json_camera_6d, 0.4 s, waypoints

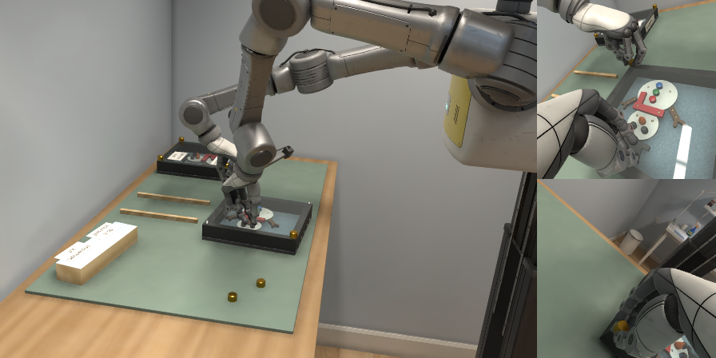R -98 20 1548, -6 93 35, 100 7 -1, 9, tips 16 37 134, 26 64 136, 7 62 135, -11 45 61. L -44 94 1355, 18 92 35, 61 17 -77, 5, tips 17 -40 135, 26 -61 135, 7 -62 136, -11 -43 71. Base. Camera 635, 6 -93 -35
{"right": {"position": [-0.098, 0.020, 1.548], "rotation": [0.033, -0.349, 0.936, 0.998, 0.067, -0.010], "gripper": 0.009, "thumb": [0.016, 0.037, 0.134], "index": [0.026, 0.064, 0.136], "middle": [0.007, 0.062, 0.135], "ring": [-0.011, 0.045, 0.061]}, "left": {"position": [-0.044, 0.094, 1.355], "rotation": [0.772, -0.357, 0.526, 0.609, 0.174, -0.774], "gripper": 0.005, "thumb": [0.017, -0.040, 0.135], "index": [0.026, -0.061, 0.135], "middle": [0.007, -0.062, 0.136], "ring": [-0.011, -0.043, 0.071]}, "base": [0.000, 0.000, 0.000]}

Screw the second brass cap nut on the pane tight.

{"right": {"position": [-0.099, 0.021, 1.552], "rotation": [0.809, -0.157, 0.567, 0.585, 0.314, -0.747], "gripper": 0.000, "thumb": [0.016, 0.054, 0.128], "index": [0.024, 0.053, 0.132], "middle": [0.006, 0.054, 0.131], "ring": [-0.012, 0.047, 0.060]}, "left": {"position": [-0.043, 0.100, 1.357], "rotation": [0.770, -0.363, 0.524, 0.607, 0.169, -0.776], "gripper": 0.016, "thumb": [0.017, -0.040, 0.135], "index": [0.026, -0.062, 0.135], "middle": [0.009, -0.082, 0.142], "ring": [-0.011, -0.043, 0.072]}, "base": [0.000, 0.000, 0.000]}
